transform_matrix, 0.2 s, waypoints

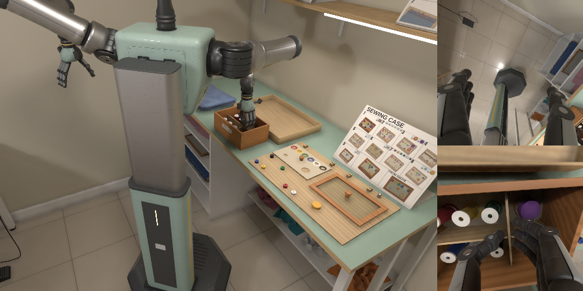R 500 -225 85, -7 -5 -100, -67 -74 8, 13, tips 0 -19 145, 23 13 146, 0 12 147, -23 12 147. L 199 527 369, 1 0 -100, 90 -43 1, 126, tips 0 76 145, 23 -74 147, 0 -74 147, -23 -74 147. Base. Camera -931 -437 917, 80 20 -56, 26 -97 2
right matrix: 0.739 -0.671 -0.066 0.500 -0.674 -0.737 -0.051 -0.225 -0.014 0.083 -0.996 0.085; gripper: 0.013; thumb: 0.000 -0.019 0.145; index: 0.023 0.013 0.146; middle: 0.000 0.012 0.147; ring: -0.023 0.012 0.147
left matrix: 0.432 0.902 0.005 0.199 0.902 -0.432 -0.003 0.527 0.000 0.006 -1.000 0.369; gripper: 0.126; thumb: 0.000 0.076 0.145; index: 0.023 -0.074 0.147; middle: 0.000 -0.074 0.147; ring: -0.023 -0.074 0.147
base: 0.000 0.000 0.000

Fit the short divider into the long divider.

right matrix: 0.739 -0.670 -0.067 0.497 -0.673 -0.737 -0.053 -0.234 -0.014 0.084 -0.996 0.117; gripper: 0.028; thumb: 0.000 -0.028 0.145; index: 0.023 0.021 0.146; middle: 0.000 0.021 0.147; ring: -0.023 0.021 0.147
left matrix: 0.432 0.902 0.005 0.198 0.902 -0.432 -0.003 0.527 0.000 0.006 -1.000 0.369
